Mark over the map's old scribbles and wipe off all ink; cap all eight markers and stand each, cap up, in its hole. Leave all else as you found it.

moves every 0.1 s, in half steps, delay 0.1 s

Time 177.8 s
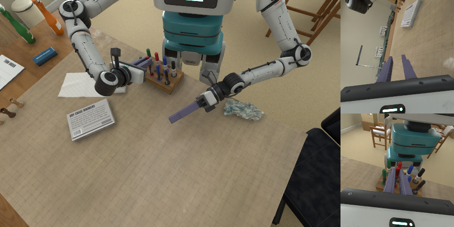C564 R467646385536550578591500458013e408600399 L489655318412524459500586550029e616644378

R500514500
R500528500498500501500
R501530502
R501526502
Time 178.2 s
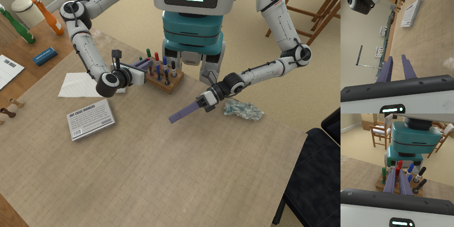C564 R467649385536551578591500458013e408602398 L489655318412524459500586550029e616644378

R498516501
R500506500
hold
R500500500
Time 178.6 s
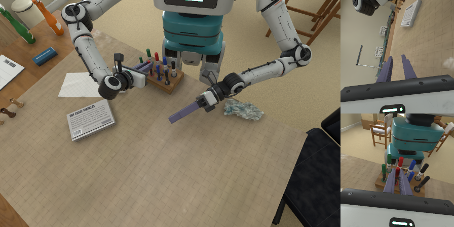C564 R467652386536551578591500458013e409603398 L489655318412524459500586550029e616644378

R500500500500500500517
hold
hold
hold
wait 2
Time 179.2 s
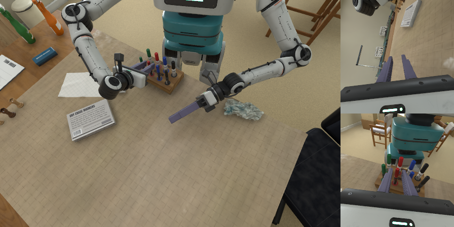C564 R467652386536551578591500458030e409604398 L489655318412524459500586550029e616644378

hold
hold
hold
R498490494
R495476488
